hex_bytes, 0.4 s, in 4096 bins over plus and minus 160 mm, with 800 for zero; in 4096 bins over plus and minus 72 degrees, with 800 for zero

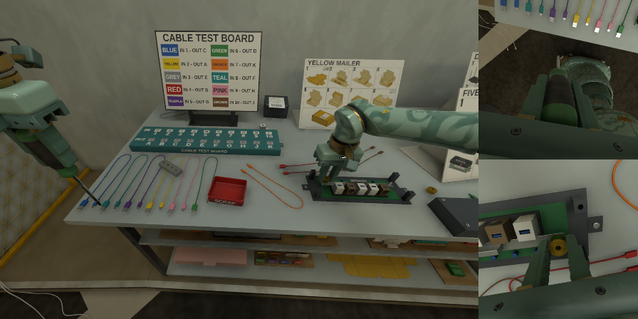R 275 427 381, 0 100 0, -100 0 -4, 21. L -307 204 226, 0 100 0, 100 0 -7, 29. Base. Camera 475, 0 68 74, 100 0 0

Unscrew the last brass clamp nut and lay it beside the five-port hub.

8118017E5800800800FF3800800800800800800D3D800800800
